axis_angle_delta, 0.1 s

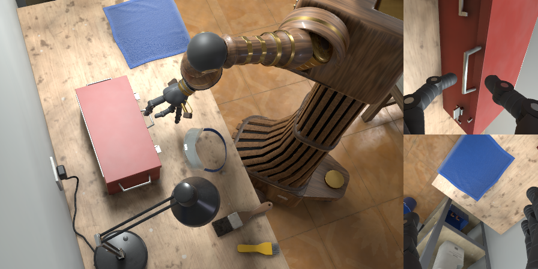R 667 19 1393, 0 0 -100, 0 100 0, 126, tips 0 -75 145, 23 74 147, 0 74 147, -23 74 147. L 452 459 1015, 49 51 -71, 49 51 71, 34, tips 0 27 145, 23 -103 129, 0 -25 147, -23 -103 129. Camera 102 1158 2409, 11 -45 -89, -91 -41 9

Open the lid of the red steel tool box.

right position: 0.0 0.0 0.0
left position: 0.9 0.9 -1.1; rotation: -0.53 0.21 -0.82 0.1; gripper: 3.5; thumb: 0.0 0.0 0.0; index: 0.0 0.0 0.0; middle: 0.0 0.0 0.0; ring: 0.0 0.0 0.0
